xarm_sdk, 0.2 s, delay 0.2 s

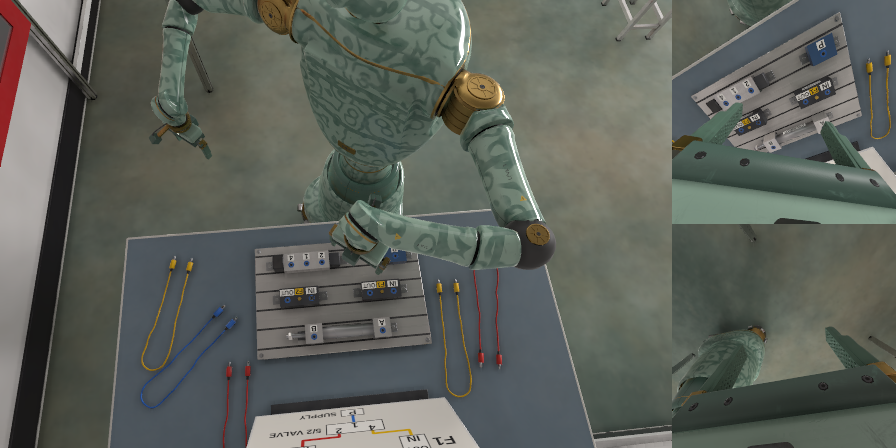R 347 -452 776, 0 0 -100, 0 -100 0, 110. L 421 202 1019, -1 0 -100, 0 100 0, 110. Base. Camera 658 284 1904, -29 -17 -94, -56 83 2
right.set_servo_cartesian([347.2, -452.0, 776.0, 180.0, 0.0, 0.1])
right.set_gripper_position(850)
left.set_servo_cartesian([420.5, 202.0, 1019.4, 179.8, -0.5, -179.8])
left.set_gripper_position(850)
base.move(0.0, 0.0, 0.0)

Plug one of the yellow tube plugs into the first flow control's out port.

right.set_servo_cartesian([347.0, -452.0, 775.5, 179.9, 0.0, 0.1])
left.set_servo_cartesian([396.3, 263.2, 994.8, 185.0, -10.0, -172.3])
left.set_gripper_position(371)
base.move(0.0, 0.1, 0.0)
